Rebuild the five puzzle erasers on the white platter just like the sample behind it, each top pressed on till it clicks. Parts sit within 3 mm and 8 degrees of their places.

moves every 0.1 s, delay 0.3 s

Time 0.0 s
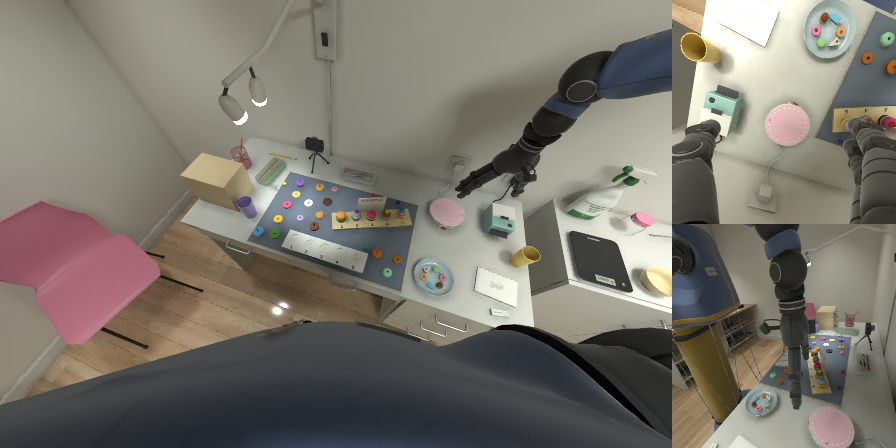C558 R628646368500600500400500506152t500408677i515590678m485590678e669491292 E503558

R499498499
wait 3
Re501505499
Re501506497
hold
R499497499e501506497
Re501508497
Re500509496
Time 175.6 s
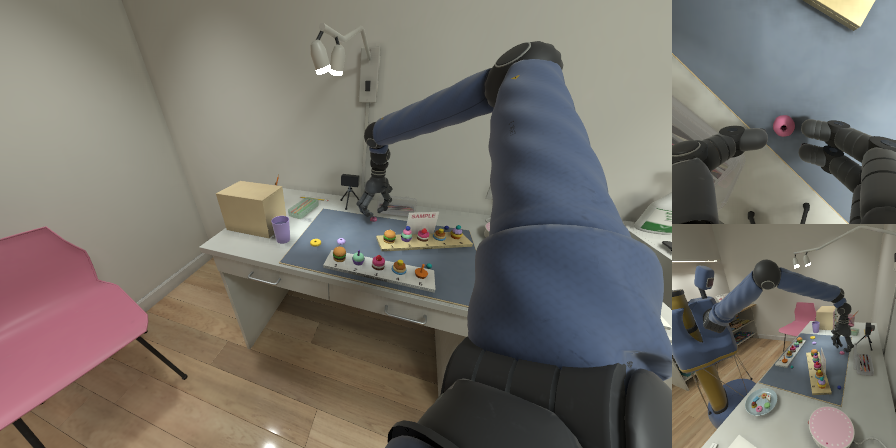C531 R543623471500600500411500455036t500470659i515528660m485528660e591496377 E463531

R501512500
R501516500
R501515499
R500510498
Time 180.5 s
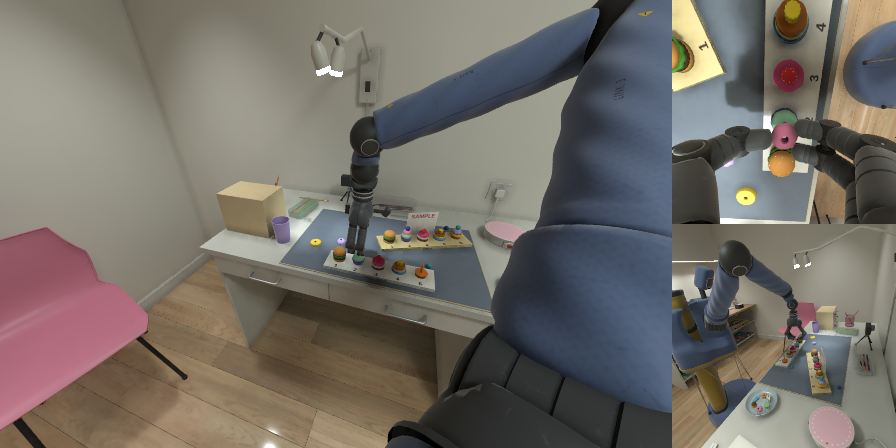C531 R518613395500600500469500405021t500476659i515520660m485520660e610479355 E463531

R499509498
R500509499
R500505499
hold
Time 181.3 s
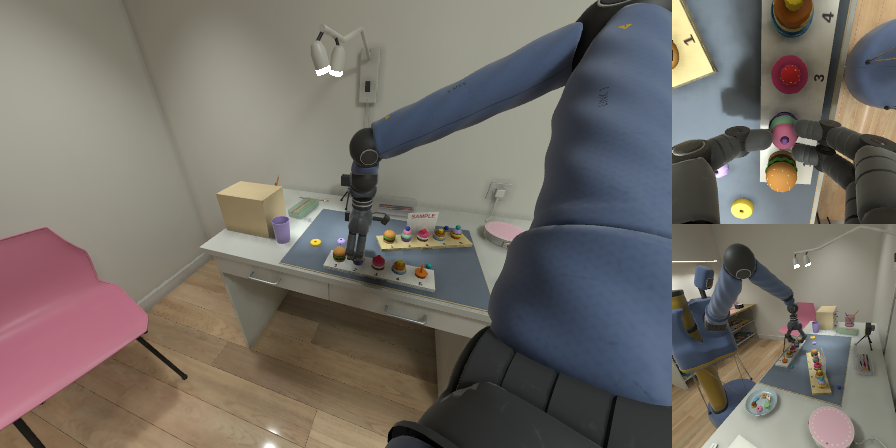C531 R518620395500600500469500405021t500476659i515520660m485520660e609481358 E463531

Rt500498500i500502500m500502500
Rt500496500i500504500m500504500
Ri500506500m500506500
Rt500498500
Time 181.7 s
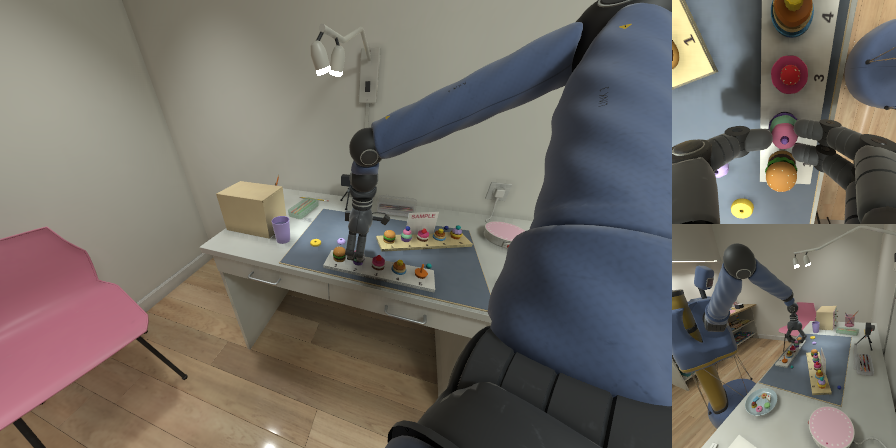C531 R518620395500600500469500405023t500475659i515520660m485520661e609481358 E463531

Ri500503500m500503500
hold
Rt500501500
R500497499
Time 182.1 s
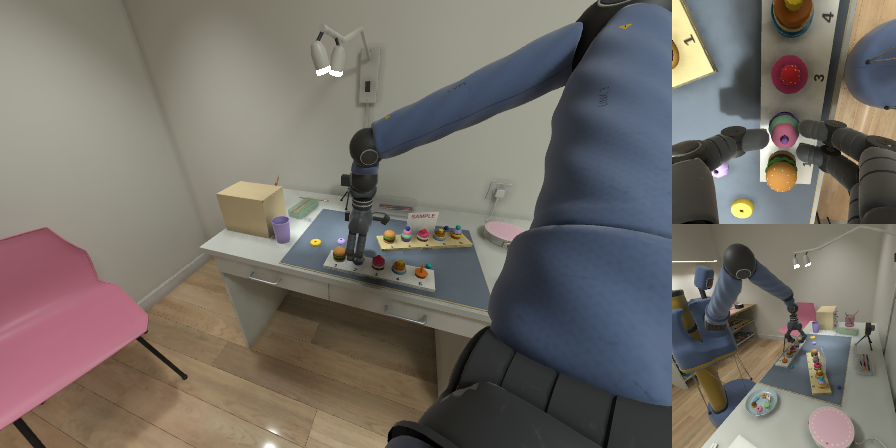C531 R518620395500600500469500405031t500472659i515526660m485526661e609481358 E463531

R500492499
R498487500
R490483506
R479483516t500496500i500504500m500504500
R468489525t500491500i500509500m500508500
R460497532i500508500
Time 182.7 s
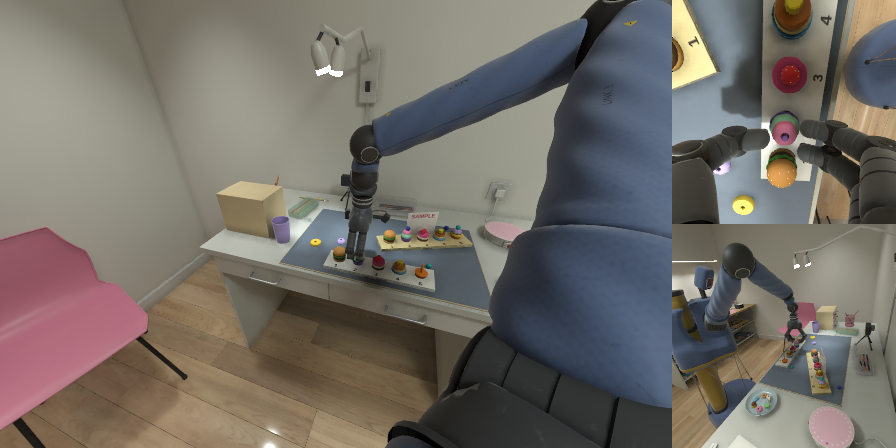C531 R518617395500600500469500405031t500473659i515526660m485526661e609480357 E463531

R457501535
R456503535
R457506534
R459509533e455512523
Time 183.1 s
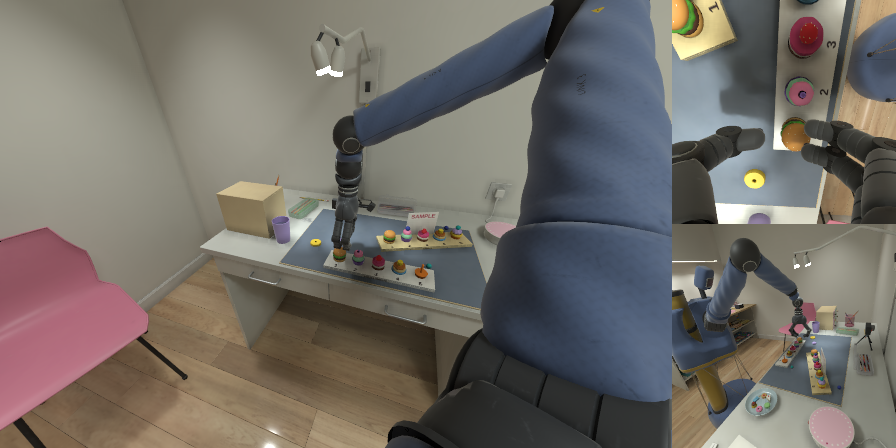C531 R506613406500600500469500405044t500466659i515533661m485532661e594476362 E463531

R466513528e470524526
R474515521e485534527
R486515512e497532522
R495511504e502523514
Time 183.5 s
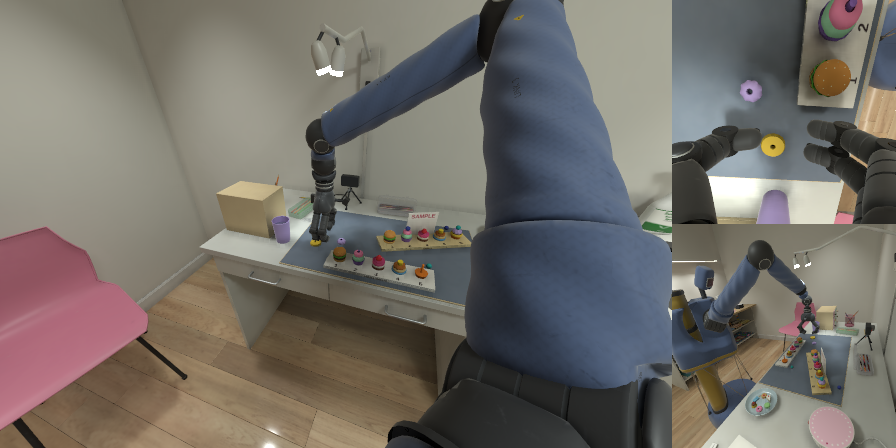C531 R488616420501600499469499405048t500464659i515535661m485534661e573476371 E463531

R499505499e502513507
R499500498501501500500e500507504
hold
hold
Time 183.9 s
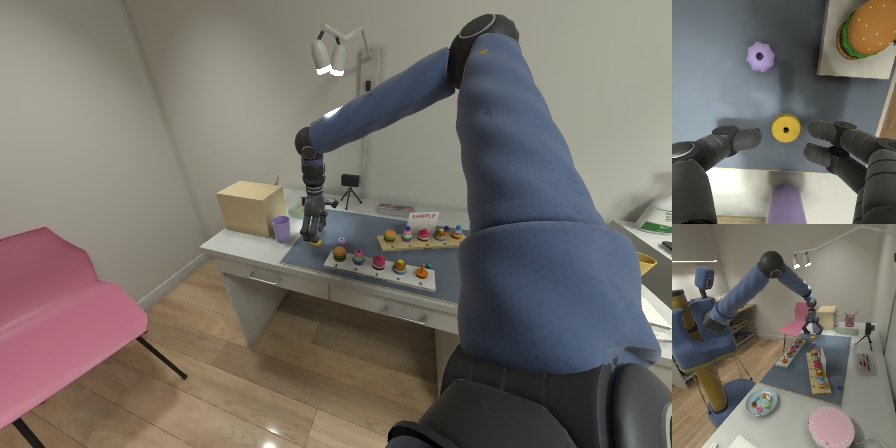C531 R481623426500600500469500405048t500464659i515535661m485534661e569487379 E463531

hold
hold
R501498499
hold
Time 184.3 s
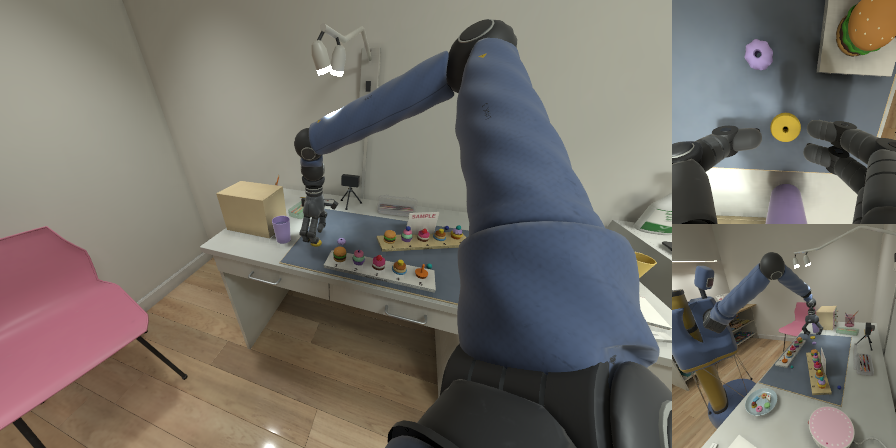C531 R481623426500600500468500405048t500464659i515535661m485534661e569488379 E463531

hold
hold
R498505499
R496512498
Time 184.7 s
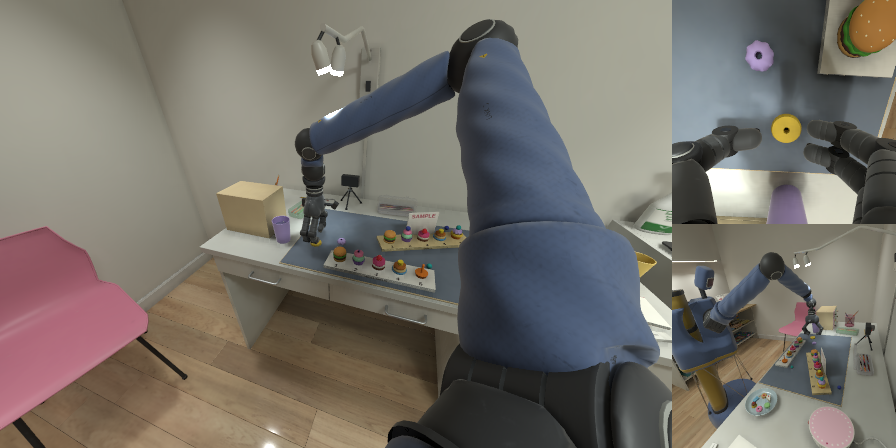C531 R481623427500600500468500405048t500464659i515535661m485534661e570488379 E463531

R496515499
R498513499
R500510499
R500505498
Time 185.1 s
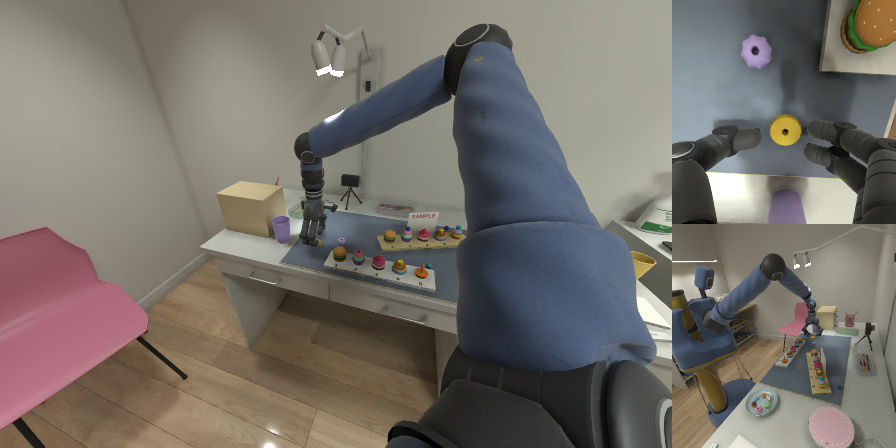C531 R480627426500600500468500405048t500464659i515535661m485534661e568489380 E463531

R500501499
hold
R500499499t500504499i500496499m500497499
Rt500505500i500495500m500496500
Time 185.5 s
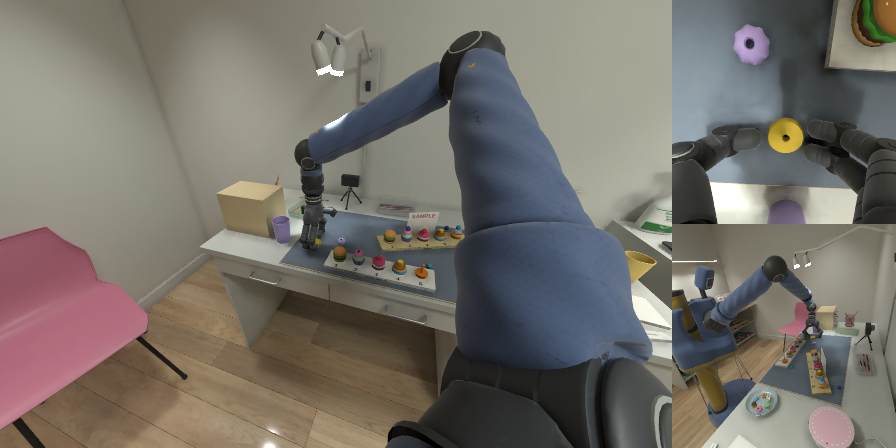C531 R480631426500600500468500405048t500464659i515535661m485534661e567491382 E463531

Ri500496500m500496500
Rt500506500i500495500m500495500
Rt500505500i500495500m500495500
Ri500495500m500495500
Rt500503500i500495500m500495500
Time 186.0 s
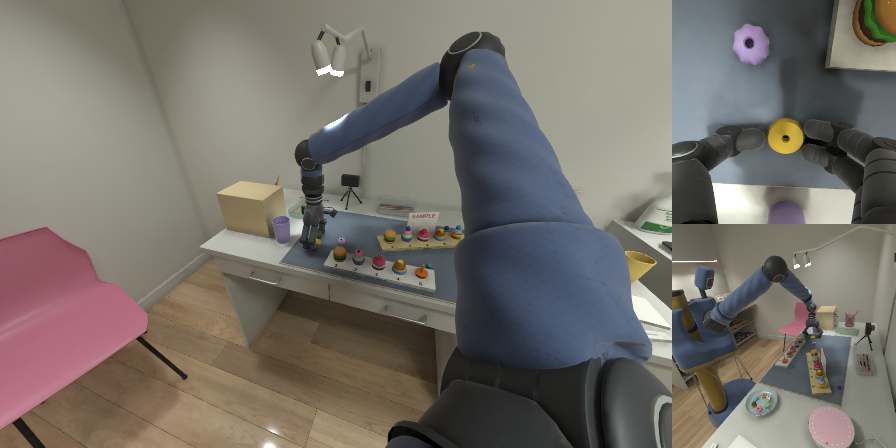C531 R480632426500600500468500405040t500468659i515531660m485531660e567492382 E463531

Rt500499499i500499499m500499499
R500498499t500501498i500498498m500498498
R500495499
R500489498t500503499i500498499m500498499
R502479497i500498500
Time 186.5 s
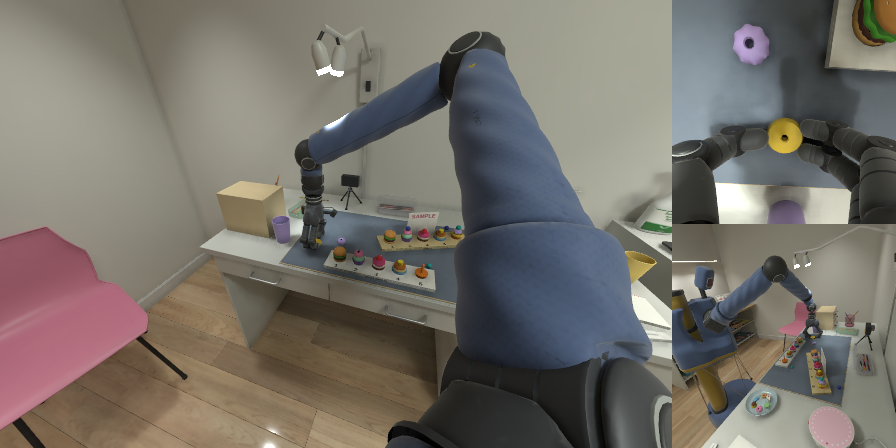C531 R480631426500600500468500405033t500471659i515526660m485527661e567491382 E463531

R506471495
R517467489
R528467484
R539474478
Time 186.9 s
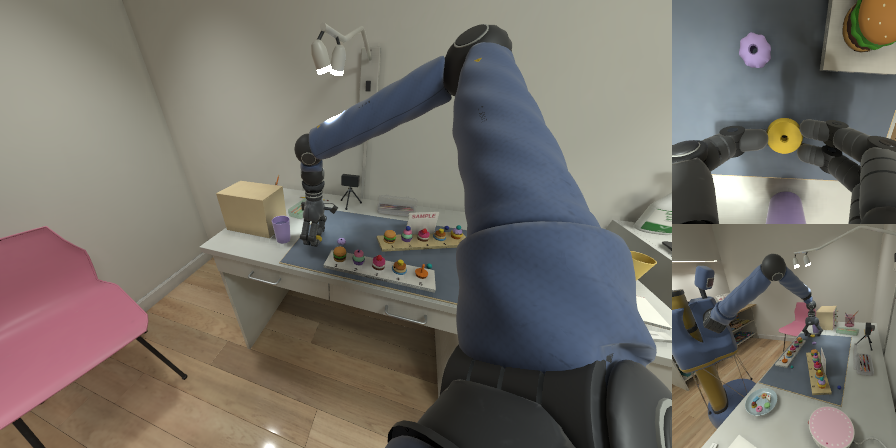C531 R481626426500600500468500405033t500471658i515526660m485527660e568489380 E463531

R545483474e550503484
R548491473
R549495473
R548496472
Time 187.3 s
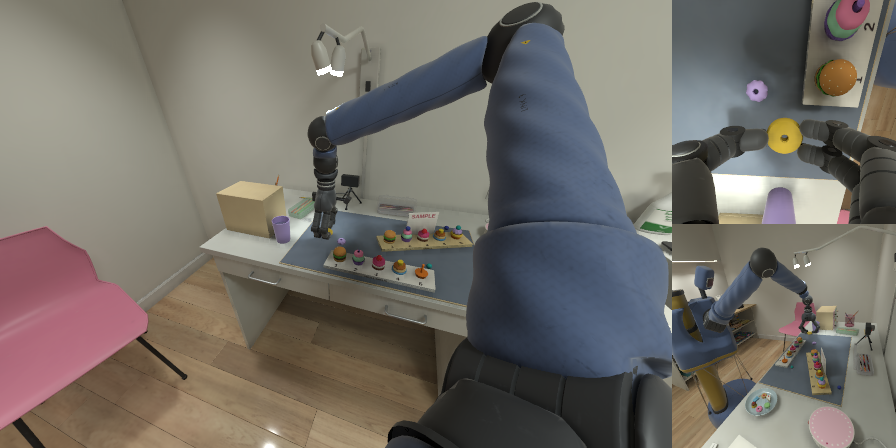C531 R493614419499600501468501405033t500471658i515526660m485527660e582484373 E463531

R548496472
R547497473
R544497475e548527481
R540497477
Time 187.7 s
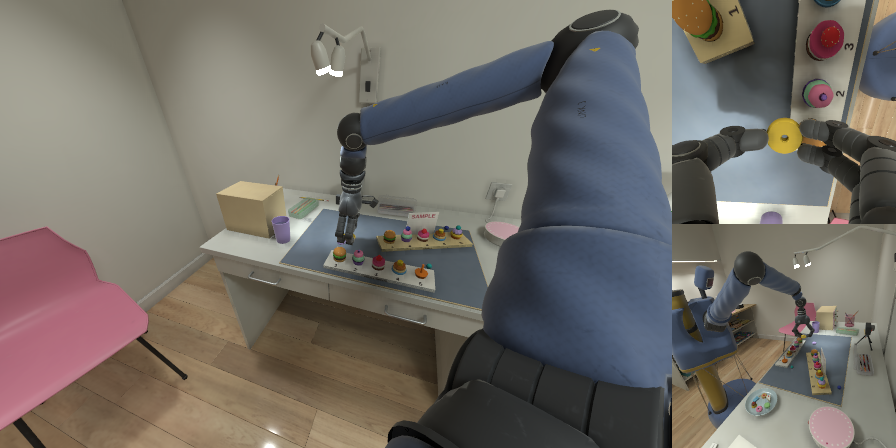C531 R514612408499600501468501405033t500471658i515526660m485527660e606488365 E463531

R535498480
R532498481
R528497483
R524497486
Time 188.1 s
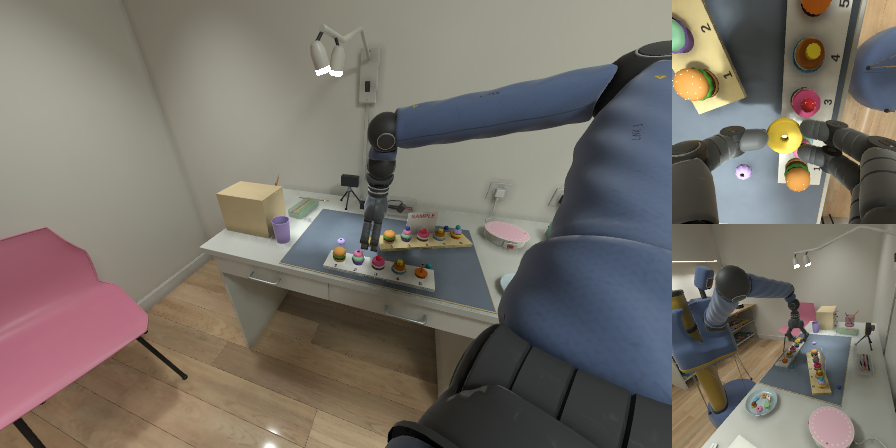C531 R531611398499600501468500405033t500471658i515526660m485527660e627499356 E463531

R522498487
R521498488500499499500e518510484
R521498488e514496480
R522498487e512484475
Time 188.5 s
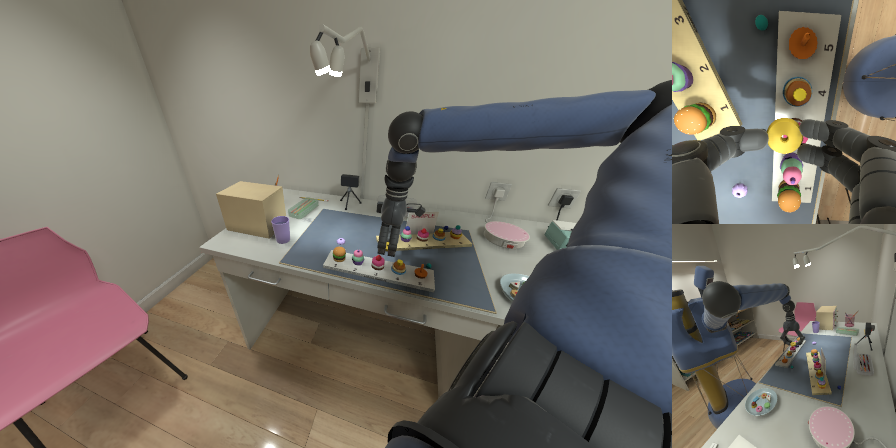C531 R543611392499600501468500405033t500471658i515526660m485527660e640510349 E463531

R523499486e510478471
R524499485e509472466
R525499485e506465463
R526501484e502460461
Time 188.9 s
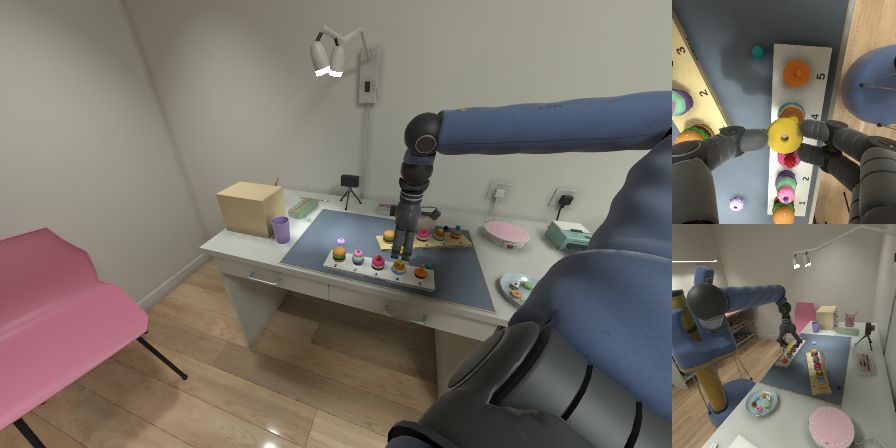C531 R552611387500600501469500405033t500471658i515526660m485527660e647510340 E463531

R524503485e503471466
R518504489
R510504494
R504503497
